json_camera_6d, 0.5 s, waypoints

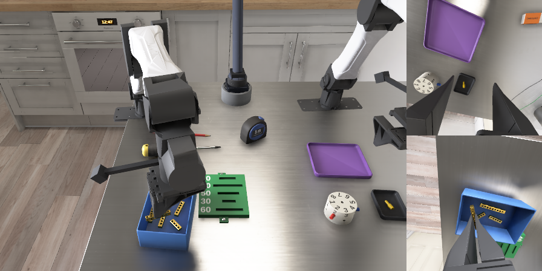R -92 150 646, 0 79 62, -32 -58 75, 5. L 428 10 740, 2 78 62, 100 -8 6, 75. Camera 595, -1 -78 -62
{"right": {"position": [-0.092, 0.150, 0.646], "rotation": [-0.949, 0.195, -0.248, -0.316, -0.584, 0.748], "gripper": 0.005}, "left": {"position": [0.428, 0.010, 0.740], "rotation": [-0.097, -0.619, 0.779, 0.995, -0.075, 0.065], "gripper": 0.075}}

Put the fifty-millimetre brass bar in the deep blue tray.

{"right": {"position": [-0.093, 0.167, 0.660], "rotation": [-0.870, 0.306, -0.388, -0.494, -0.546, 0.677], "gripper": 0.000}, "left": {"position": [0.428, 0.010, 0.740], "rotation": [-0.097, -0.619, 0.779, 0.995, -0.075, 0.065], "gripper": 0.075}}
